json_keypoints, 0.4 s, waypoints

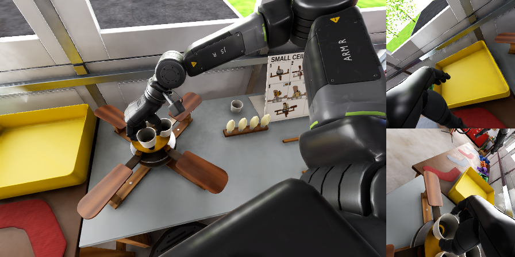R 391 -50 218, 0 0 -100, 15 99 0, 33, tips 15 13 124, 15 78 126, 6 45 63, -10 43 56, -22 42 51. L 447 352 325, 0 0 -100, -100 0 0, 96, tips 15 12 123, 21 -106 124, 4 -106 125, -13 -107 122, -28 -104 102. Base. Head -28 52. Camera 61 -34 641, 54 -29 -79, -47 -88 0
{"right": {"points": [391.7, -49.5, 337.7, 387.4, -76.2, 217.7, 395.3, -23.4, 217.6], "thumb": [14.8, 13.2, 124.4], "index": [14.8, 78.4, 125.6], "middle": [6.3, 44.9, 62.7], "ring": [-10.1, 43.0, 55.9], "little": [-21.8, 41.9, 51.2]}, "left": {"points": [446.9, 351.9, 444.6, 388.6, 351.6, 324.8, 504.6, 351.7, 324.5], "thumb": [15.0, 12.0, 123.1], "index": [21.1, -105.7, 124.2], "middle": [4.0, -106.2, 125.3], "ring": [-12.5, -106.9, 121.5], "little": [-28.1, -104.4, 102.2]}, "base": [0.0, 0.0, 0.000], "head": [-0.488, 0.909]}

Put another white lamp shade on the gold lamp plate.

{"right": {"points": [392.0, -51.2, 337.4, 388.8, -70.9, 217.4, 394.6, -32.3, 217.3], "thumb": [15.2, 23.3, 123.3], "index": [15.9, 68.5, 124.1], "middle": [6.3, 44.1, 63.3], "ring": [-10.1, 43.0, 56.9], "little": [-21.2, 41.0, 51.8]}, "left": {"points": [446.8, 351.9, 444.6, 388.5, 351.7, 324.7, 504.5, 351.7, 324.5]}, "base": [0.0, -0.1, 0.000], "head": [-0.486, 0.907]}
